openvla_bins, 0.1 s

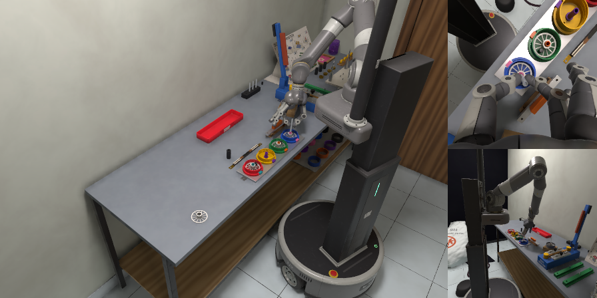R 353 -135 1839, -9 94 33, -100 -9 -2, 3, tips 0 -13 175, 30 95 176, 0 14 177, -30 105 172. Base. Camera 1949, 0 -78 -62

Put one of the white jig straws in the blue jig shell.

128 130 130 128 128 128 0 128 128 128 128 128 128 128 128 128 128 128 128 128 128 128
